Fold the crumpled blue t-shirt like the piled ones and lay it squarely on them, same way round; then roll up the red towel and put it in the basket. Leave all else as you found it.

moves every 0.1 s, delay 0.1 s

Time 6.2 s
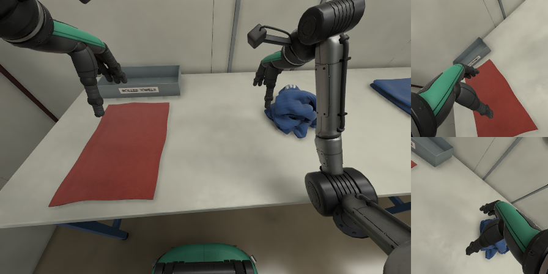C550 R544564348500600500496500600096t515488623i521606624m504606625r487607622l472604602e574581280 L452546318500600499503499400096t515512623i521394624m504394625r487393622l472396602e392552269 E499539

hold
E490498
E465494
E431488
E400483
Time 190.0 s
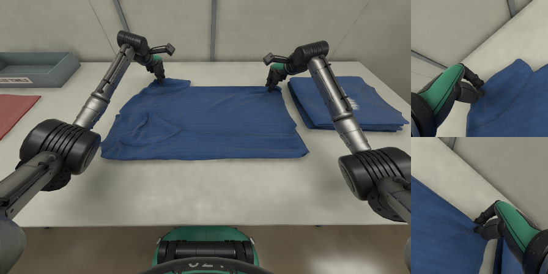C555 R569599383500600503500497600000t514538625i525548625m507551626r490541557l479541551e588573278 L452596394499600503501503400000t515463625i524448626m507449626r490458556l478458551e430565289 E500543

R501491494504499500500r500501499l500501500 L500483487503500499500r499498499
R500493494504500500500r500501499 L500485484504500499500
R500494493504500500500 L500486483504500500500r500499500
R500494492504500500500 L499486482503500500500
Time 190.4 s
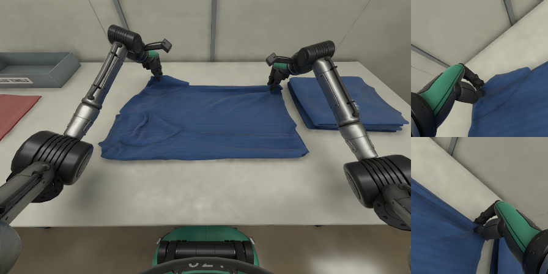C555 R569595381500600509499491600000t514538625i525548625m507551626r490543556l478542551e591575275 L452589388500600509501509400000t515463625i524448626m507449626r489457556l478458551e425570285 E500543

R500494491503500500500 L500486481503500500500
R500494491503500500500 L500487481503500500500
R500495491504500500500 L499489481504500500500
R500497492504500500500 L500491480504500500500
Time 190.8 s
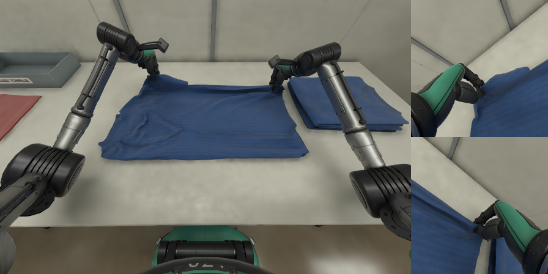C555 R569593378500599515499485599000t514538625i525548625m507551626r490543556l478542551e594577271 L452583381500599514501514401000t515463625i524448626m507449626r490457556l478458551e420574280 E500543

R501497491504500500500 L500494479504500500500
R501498490505500500500 L500496479504500500500
R500499490505500500500 L500499478505501500500
R500500490505500500500 L500501477505501500500
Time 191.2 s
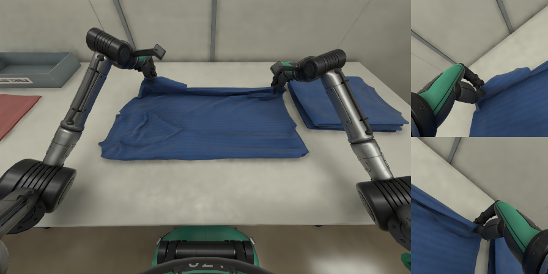C555 R569592374500598522499478598000t514538625i525548625m507551626r490543556l478542551e597579266 L452581372500598521501521402000t515463625i524448626m507449626r490457556l478458551e415578273 E500543

R500500490506500500500 L499503477505500500500
R500501490506500500500 L500504477505500500500
R500502490505500500500 L500505478504500500500e487507479
R500503490505500500500 L500507479504500500500e488505479
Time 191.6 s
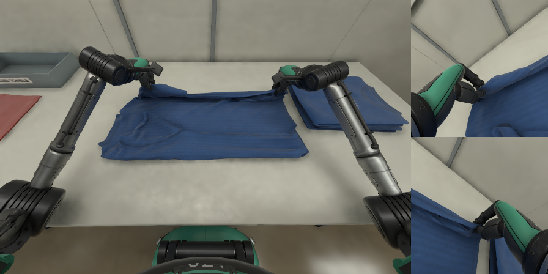C555 R569592370500595530499470595000t514538625i525548625m507551626r490543556l478542551e599582259 L452582362500596529500529404000t515463625i524448626m507449626r490457556l478458551e410583263 E500543

R500504490505500500500 L500510480504500500500t506456474
R500504491505500500500 L500511481503500500500
R500504491504500500500 L500512483502500500500
R500504492504500500500 L500511485502500500500
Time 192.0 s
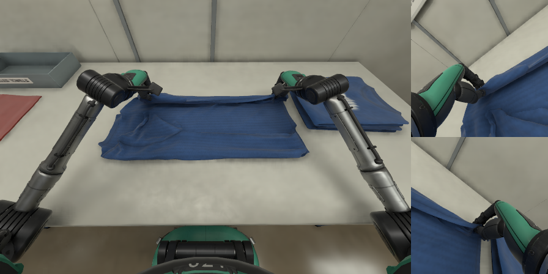C555 R569594366500593537499463593000t514538625i525548625m507551626r490543556l478542551e601584252 L452587354500594534501534406000t515463625i524448626m507449626r490457556l478458551e405586254 E500543

R500503494503500500500 L500509488502500500500
R500502495502500500500 L500506491
L500503495501500500500
R500501499
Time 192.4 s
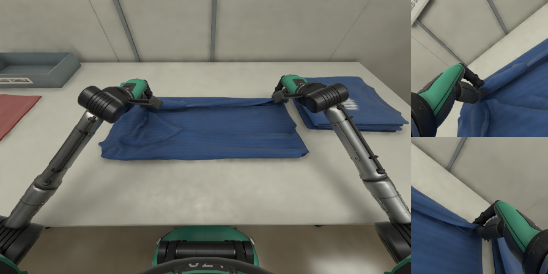C555 R569595364500591540499460591000t514538625i525548625m507551626r490543556l478542551e602586248 L452590349500593537501537407000t515463624i524448626m507449626r490457556l478458551e404587247 E500543

hold
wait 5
R500501500 L500501500
Re501495498 Le499496498
Re500492496 L500501500e500492495
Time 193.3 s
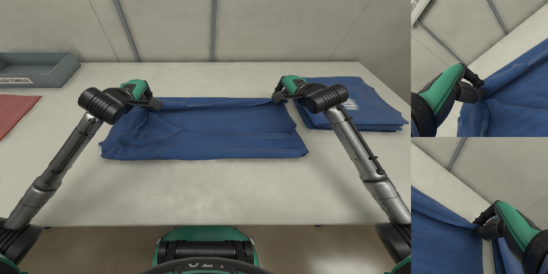C555 R569595364500591540500460591000t514538625i525548625m507551626r490543556l478542551e602586247 L452590349500593537501537407000t515463624i524448626m507449626r490457556l478458551e403587246 E500543

Re497489495 Le501489493
R500502499e496488494 L500501499e502487492
Re495486494 Le502485491
Re494484493 Le503483490
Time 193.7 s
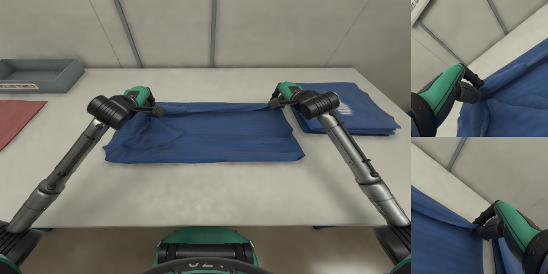C553 R569600366500591540499460591000t514538625i525548625m507551626r490543556l478542551e601587248 L452596352500593537501537407000t515463624i524448626m507449626r490457556l478458551e404588246 E500543

Re494483493 Le504482490
Re493482494 Le504481491
Re493482494 Le504481491
Re493482495 Le505481491
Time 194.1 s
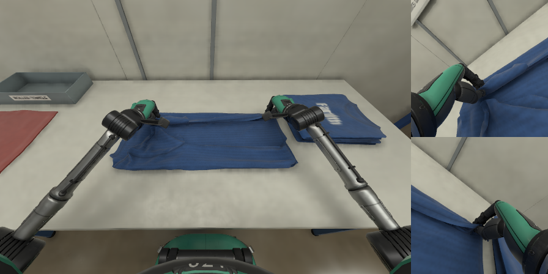C551 R569611371500591540500460591000t514538625i525548625m507551626r490543556l478542551e599590250 L452606356500593537501537407000t515463624i524448626m507449626r490457556l478458551e405591247 E500543

R500501500e493482495 Le505482492
Re494483496 L500500499e505483493
R500499500e494485497 Le504484494
Re495487497 Le504487496
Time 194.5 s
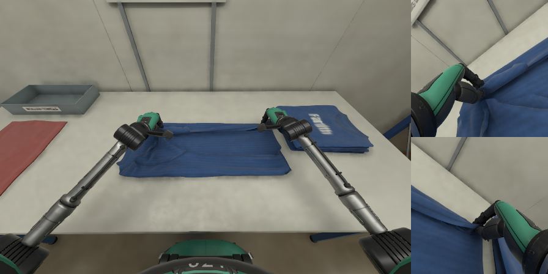C549 R569621375500591540500460591000t514538625i525548625m507551626r490543556l478542551e596592252 L452616360500593537500537407000t515463624i524448626m507449626r490457556l478458551e407593248 E500543

Re496489498 L500499500e503489497
Le503492498
R500498500
L500499500
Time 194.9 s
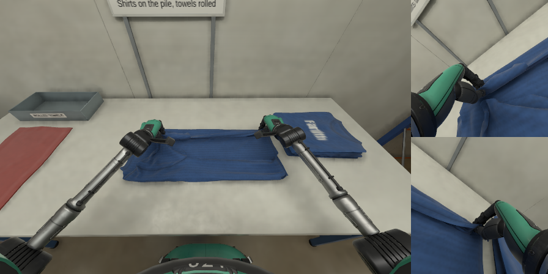C548 R569627377500592540500460591000t514538625i525548625m507551626r490543556l478542551e594594254 L452622363500593537501537407000t515463624i524448626m507449626r490457556l478458551e409594249 E500543

hold
hold
hold
hold
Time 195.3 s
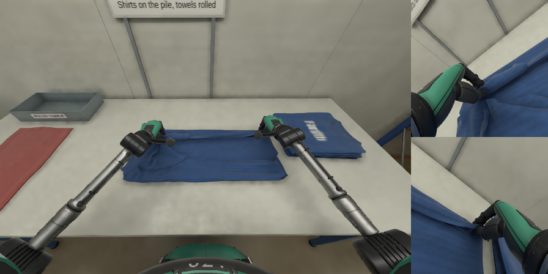C548 R569627377500592540500460592000t514538625i525548625m507551626r490543556l478542551e594594254 L452623363500593537501537407000t515463624i524448626m507449626r490457556l478458551e409595248 E500543

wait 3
R501500499501500500500 L500500498
R501501497 L500501497501500500500
R500501496502500500500 L500501495502500500500
R500501495503500500500 L500502493502500500500
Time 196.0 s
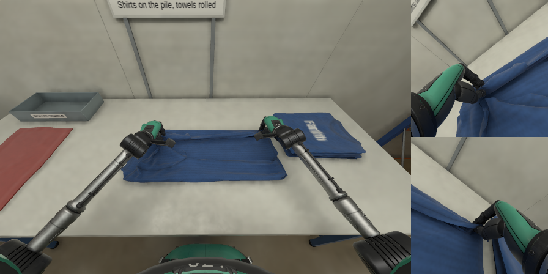C548 R570627376500591541500459591000t514538625i525548625m507551626r490543556l478542551e594594253 L452623362500593538501538407000t515463624i524448626m507449626r490457556l478458551e409595248 E500543

R500502494503500500500 L499503492502500500500
R501502493504500500500 L499503492503500501500
R501502493504500500500 L500504492503500500500
R501503493504500500500 L500504492503500500500
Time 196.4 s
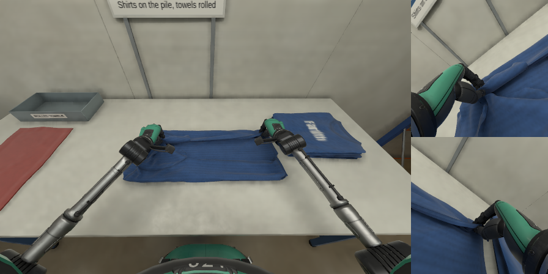C548 R570628374500589546500454589000t514538625i525548625m507551626r490543556l478542551e593596249 L452624359499591541500541409000t515463624i524448626m507449626r490457556l478458551e408596244 E500543

R500503493503500500500 L500505492503501500500
R500503493503500500500 L500505492503501500500
R500502495504500500500 L499504492502500500500
R501503495503500500500 L499504493502499500500
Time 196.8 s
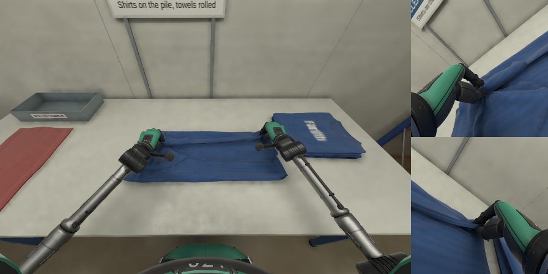C548 R570629371500586551500449586000t514538625i525548625m507551626r490543556l478542551e592597244 L452626355500589545500545411000t515463624i524448626m507449626r490457556l478458551e408596239 E500543

R501502496 L500504495502500500500
R500502497501500500500 L500502497
hold
hold
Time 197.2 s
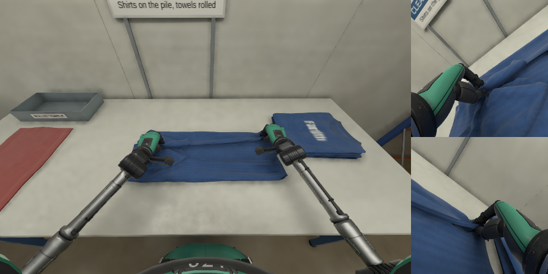C547 R570630370499585553500447585000t514538625i525548625m507551626r490543556l478542551e591599242 L451627354500588547500547412000t515463624i524448626m507449626r490457556l478458551e409597235 E500543

L500500500
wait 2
R500499501495500500500 L500499501495500500500
R500498503489500500500 L500499502491500500500
R500497504486500499500 L501499503489500500500
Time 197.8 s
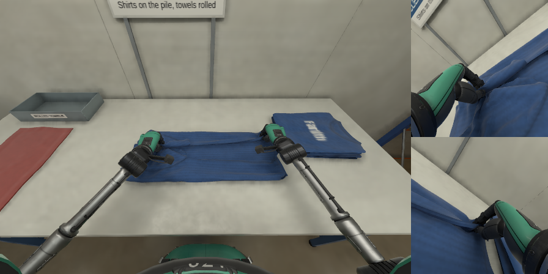C547 R570630370500587549500451587000t514538625i525548625m507551626r490543556l478542551e592598243 L451627354500590543500543410000t515463624i524448626m507449626r490457556l478458551e408597237 E500543

R500498503485500500500 L501499503488499500500
R500498502486500500500 L500498502488500500500
R500498503486500500500 L500498502488500500500
R499498503486500500500 L500499502488500500500
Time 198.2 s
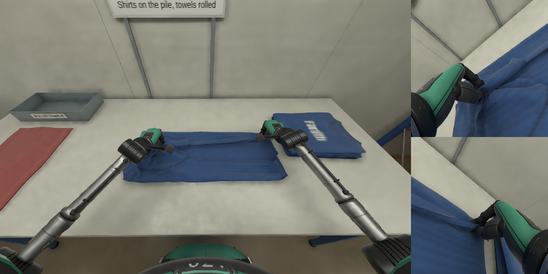C548 R570630371500596529500471596000t514538625i525548625m507551626r490543556l478542551e596593251 L451627354500596527500527404000t515463625i524448626m507449626r490457556l478458551e407594244 E500543

R499498503487500500500 L501499502489500500500
R500499502491500500500 L501499501493500500500
hold
hold
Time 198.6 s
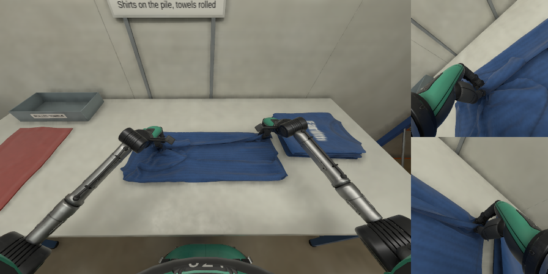C548 R570630371500599514500486599000t514538625i525548625m507551626r490543556l478542551e596590259 L452627354500599514500514401000t515463625i524448626m507449626r490457556l478458551e407593251 E500543

hold
hold
hold
hold
Rt506541477i493482491m498482488r500500501 Lt505460478i494521490m498518488r500500501l500500501
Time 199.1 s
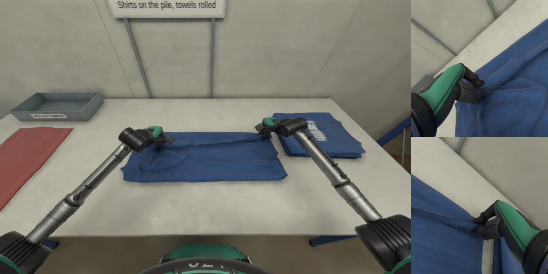C548 R570630371500599514500486599000t514538625i525548625m507551626r490543556l478542551e596590259 L452627354500599514500514401000t515463625i524448626m507449626r490457556l478458551e407593251 E500543

Rt503520491i498498498m499497495r500499502l501499503 Lt502481491i498502498m499503495r500501502
Rt501493499i500517501m500515499r500498505l501498507 L499499500t500506499i500486500m500485499r500501505l501501504
R500499500t501482500i500518500m500520500r500498508l500498505 Lt500517500i500481499m500480500r500502505l501502505
Rt502477501i499522499m500520501 Lt500521501i500481498m500480501r500501504
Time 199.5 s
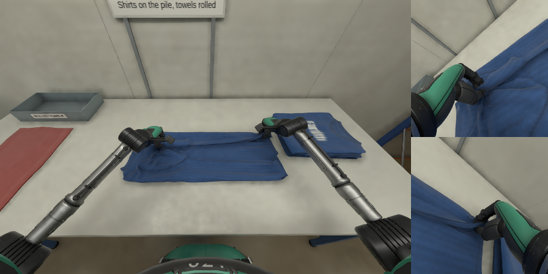C547 R570630371500599514500486599005t514538623i524557626m506559624r490541560l479540556e596590259 L452627354500599514500514401008t515463623i524440626m506441624r490458559l478459554e407593251 E500543

Rt501486501i499513500m500510501r500500504l500500502 Lt500513501i500490499m500490501
Rt500496500i500505500m500502500r500500502 Lt500504500i500497500m500498500r500500502l500500502
Lt500499500r500500502
Ri500499500l501500501 Lr500500502l500500502
Rt500501500 Li500501500r500500502
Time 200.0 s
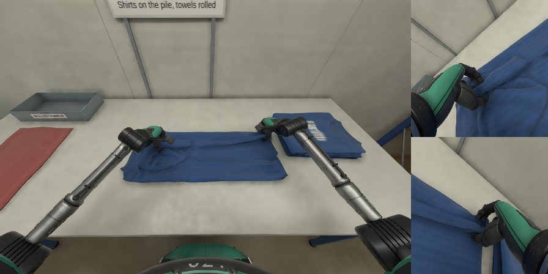C547 R570630371500599514500486599037t515520624i524573625m506573625r490540566l478540558e596589259 L452627354500599514500514401037t515479624i524427625m506427625r490459564l478460558e407593251 E500543

R499499500
L500499500r500501501l501501501
Lr500501501
R500499500
R500498500 L500499500
hold
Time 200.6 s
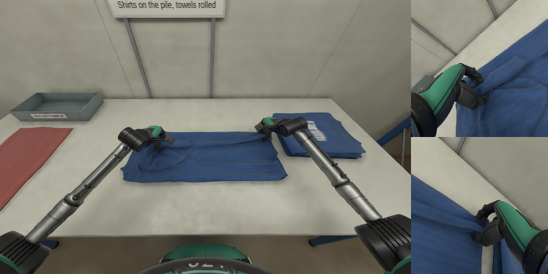C548 R570629371500599514500486599036t515521624i524573625m506573625r490540566l479540559e596590260 L452627354500599514500514401036t515479624i524428625m506427625r490460566l479461560e407593251 E500543

L500499500
hold
hold
R500493499t500494500i500506500m500505500 L499493500t500506500i500494500m500494500
R500486499t500492500i500508500m500508500 L499486500t500508500i500492500m500492500
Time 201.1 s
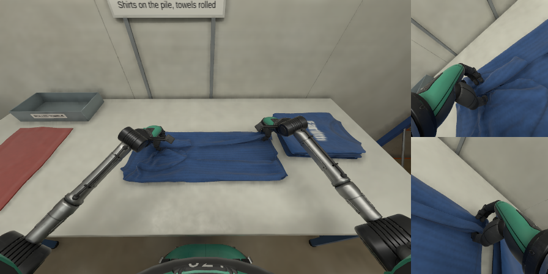C548 R570629371500599514500486599037t515521624i524573625m506573625r490540566l479540559e596589260 L452627354500599514500514401037t515479624i524427625m506427625r490460566l479461560e407593251 E500543

R501481499500498500500 L497480499500501500500
R501479498499497500500m500503500 L494478498499503500500
R502477498499496500500 L489478497499506500500e484485502
R502478497499494499500 L485480496499508501500
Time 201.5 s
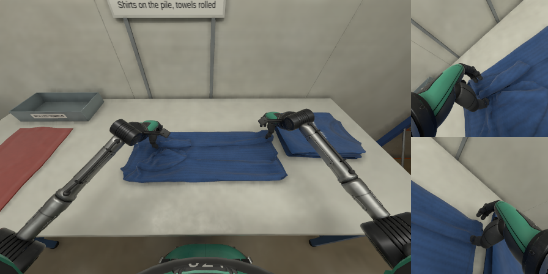C547 R570621371500599513497487599052t515514624i524580625m506580625r490540566l479540559e598588260 L450618354500599514497514401052t515487624i524420625m506419625r490460566l479461560e405591252 E500543

R503481496498492499500 L481484495498510501500
R503485496497491500500 L479487494497512501500
R504486496498490500500 L478488494497513501500
R504486496498490500500 L477489494498513500500
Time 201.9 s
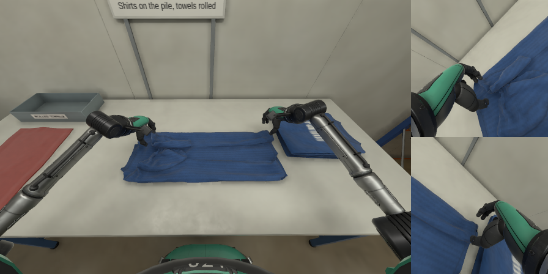C547 R571613369500599511485489598052t515513624i524580625m506580625r490540566l479540559e602584261 L442612352500599510481510402052t515487624i524420625m506419625r490460566l479461560e396583251 E500543

R505486496498490499500 L476490494498513500500
R504487495497489499500 L477490493498513501500
R504487495497489500500 L477489494498513501500
R504486496498490500500 L477489494497513501500
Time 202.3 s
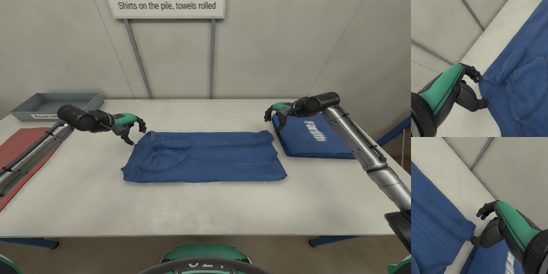C547 R573608367499600507469493595052t515513624i524580625m506580625r490540566l479540559e605580262 L432608349501600508462507408052t515487624i524420625m506419625r490460566l479461560e388575248 E500543

R505487496498490499500 L477490494497513501500
R504487496497490499500 L477489494497512500500
R504487495497490500500 L477490493497512500500
R504486496498490500500 L478489493498513501500
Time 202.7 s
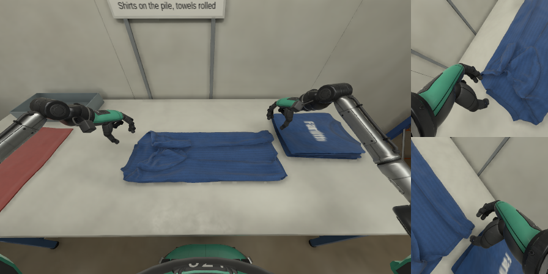C547 R575602365500600504455496589052t515513624i524580625m506580625r490540566l479540559e607576264 L422603346501600503445504416052t515487624i524420625m506419625r490460566l479461560e383568246 E500543

R504488496498491499500 L480490494498512501500
R503489496498492499500 L483492495498510501500
R502493497498494500500 L486494496498508501500
R502495499499496500500 L490496497499505500500
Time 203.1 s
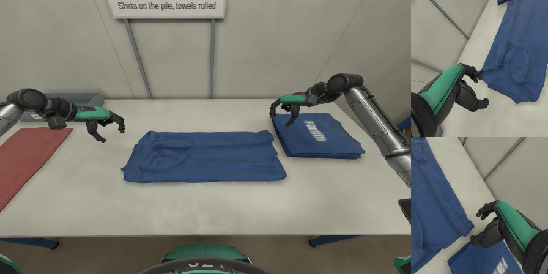C547 R576597363500600501444499583052t515513624i524580625m506580625r490540566l479540559e609573266 L414600343500600501432501427052t515487624i524420625m506419625r490460566l479461560e381564246 E500543

R501497499 L495497499
hold
hold
hold
R495501501500499500500 L506501499500502500500
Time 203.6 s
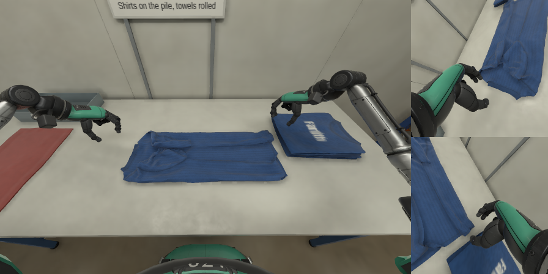C547 R577596363500600501442500582052t515513624i524580625m506580625r490540566l479540559e609572266 L412599343500600500430500429052t515487624i524420625m506419625r490460566l479461560e381563246 E500543

R489502503500498500500 L513502497500504500500
R482503504500497500500 L520503496500506501500
R478504505500497500500 L525504495500508501500
R474506506500496500500 L531505494499510500500
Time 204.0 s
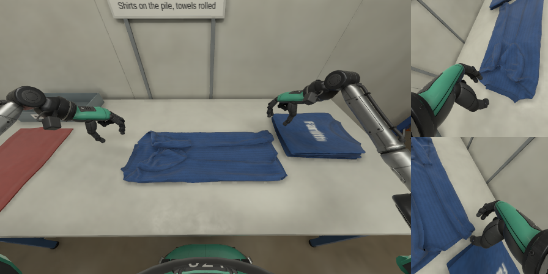C547 R572597364500600501440500580052t515513624i524580625m506580625r490540566l479540559e607573268 L417599342500600500426500432052t515487624i524420625m506419625r490460566l479461560e382564247 E500543

R472506507500495500500 L534505493500510499500
R470506507500495500500 L534505492500511500500
R470506507500495500500 L534505492500511500500
R471506507500495500500 L535505493500510500500
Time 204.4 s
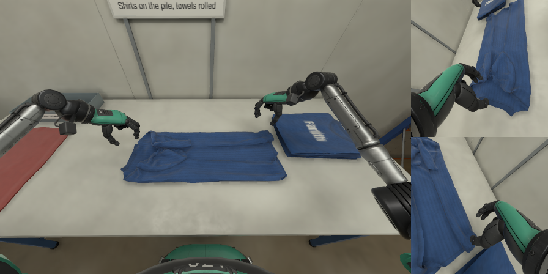C547 R560600367500600500435500576052t515513624i524580625m506580625r490540566l479540559e601575273 L431602339499600500417500445052t515487624i524420625m506419625r490460566l479461560e384568250 E500543

R470506507500495500500 L535505493500510500500
R470506506500495501500 L535505493500511499500
R470505506500495501500 L535505492500511499500
R471505507500495500500 L534505492500511500500
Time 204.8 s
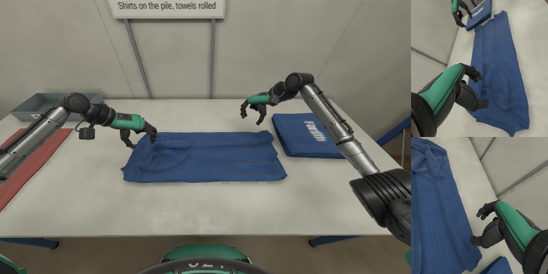C547 R547603370500600500429500570052t515513624i524580625m506580625r490540566l479540559e594576279 L446604336500600500409500458052t515487624i524420625m506419625r490460566l479461560e389573255 E500543

R471506507500495500500 L534505493500510500500
R470506507500494500500 L535505493500510500500
R470506506500494500500 L535505493500511500500
R470505507501495500500 L535505493500511500500
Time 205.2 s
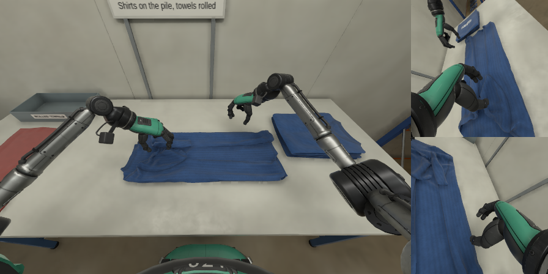C547 R535605373500600499424501564052t515513624i524580625m506580625r490540566l479540559e585575284 L460606333499600500404499473052t515487624i524420625m506419625r490460566l479461560e395577260 E500543

R470506507501495500500 L534505492500510500500
R470505507501495500500 L534505492500510500500
R471506506500495501500 L534504493500511499500
R473505506500496501500 L531504494499510499500
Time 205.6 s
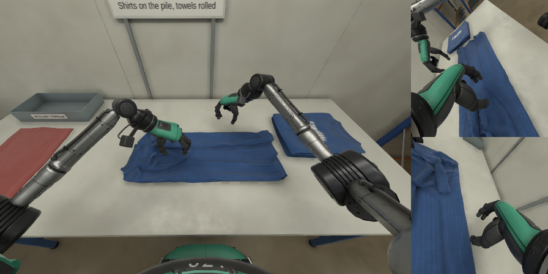C547 R522608376500600500419501558052t515513624i524580625m506580625r490540566l479540559e576574289 L475609330499600500401499489052t515487624i524420625m506419625r490460566l479461560e402581266 E500543

R477504505500496500500 L527504494500508500500
R483503503 L520503495500506500500
R488502502501498500500 L514501496500504500500
R494500501 L508500498
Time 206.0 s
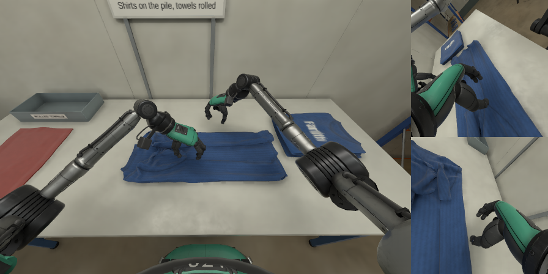C547 R512610378500600499416501554052t515513624i524580625m506580625r490540566l479540559e568572292 L487611327499600499400499502052t515487624i524420625m506419625r490460566l479461560e410583271 E500543

hold
R500500500 L500500500
hold
hold
B500506504
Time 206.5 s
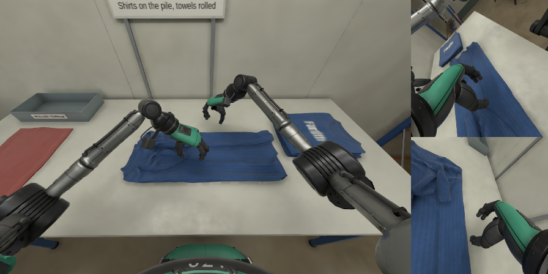C547 R510610378500600500415500553052t515513624i524580625m506580625r490540566l479540559e567572293 L489611327499600499400499503052t515487624i524420625m506419625r490460566l479461560e411583272 E500543

B500518511
B501530519
B500540526
B500548531
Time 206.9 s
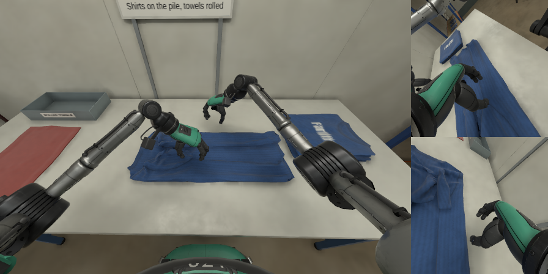C547 R510610378499600500415499553052t515513624i524580625m506580625r490540566l479540559e565572293 L488611327499600500400499503052t515487624i524420625m506419625r490460566l479461560e409583272 E500543

B500553534
B500554535
B499552534
B500548531
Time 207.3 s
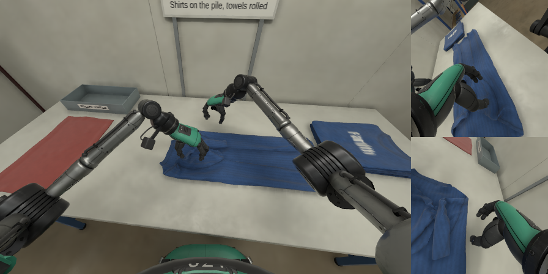C547 R510610378500600500415500553052t515513624i524580625m506580625r490540566l479540559e567572292 L489611327499600499400499503052t515487624i524420625m506419625r490460566l479461560e411583272 E500543

B500541526
B500530519
B500518511
hold
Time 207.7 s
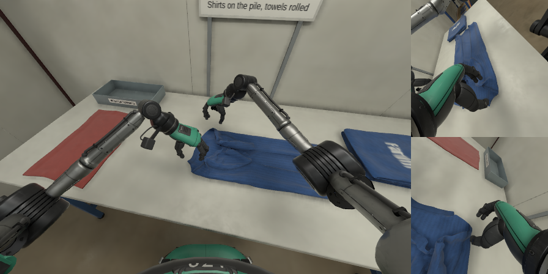C547 R511610378501600500415501553052t515513624i524580625m506580625r490540566l479540559e569572293 L489611327500600499400500503052t515487624i524420625m506419625r490460566l479461560e413583272 E500543

hold
hold
hold
hold
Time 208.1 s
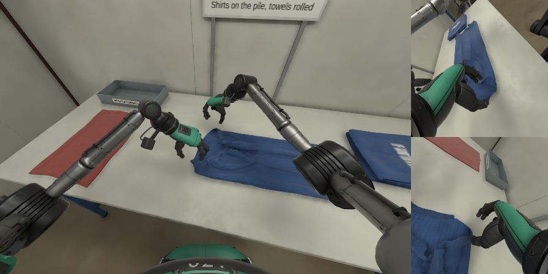C547 R510610378500600500415500553052t515513624i524580625m506580625r490540566l479540559e566572293 L489611327499600500400499503052t515487624i524420625m506419625r490460566l479461560e410583272 E500543

hold
hold
hold
R501502500t500498500i500501500m500502500 L501502500500501500500t500499500i500501500m500501500
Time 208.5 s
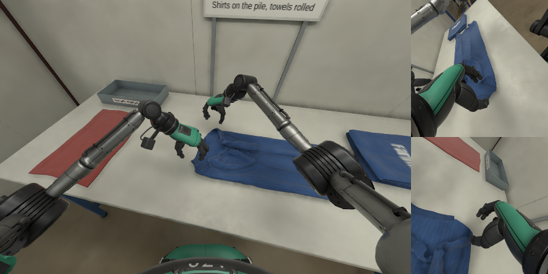C547 R510610378500600500415500553052t515513624i524580625m506580625r490540566l479540559e567572293 L489611327499600500400499503052t515487624i524420625m506419625r490460566l479461560e411583272 E500543

R500505500 L501505500500502499500
R500509500499499499500i500501500m500501500 L503508499500503499500
R501511501i500501500 L504511499500503499500m500501500
R502512502499499499500 L505513499500504498500
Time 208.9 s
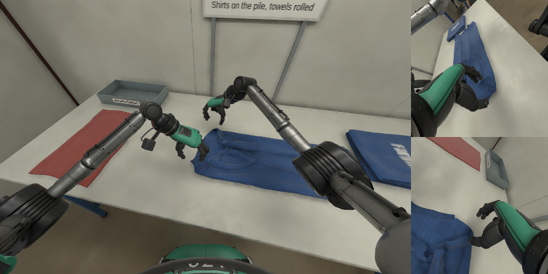C547 R511612378500600499415501552055t515512624i524581625m506582625r490540566l479540559e567572293 L490613327500600499400500506050t515486624i524421625m506420625r490460566l479461560e412584272 E500543

R501514501499499498500 L505514500500504498500
R501514501 L504514500500504498500
R501515501500499499500 L504514499500505498500
R502516501499499499500 L505514499500505498500
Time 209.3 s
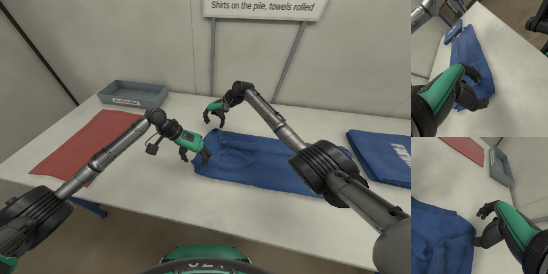C547 R511618379503600498414503551055t515512624i524582625m506582625r490540566l479540559e564572293 L492619327503600499401503512050t515486624i524421625m506421625r490460566l479461560e413585271 E500543

R501515501499499498500 L505514500500504499500
R501514501 L503514500
R501514500 L501515499
R501514499 L501514499
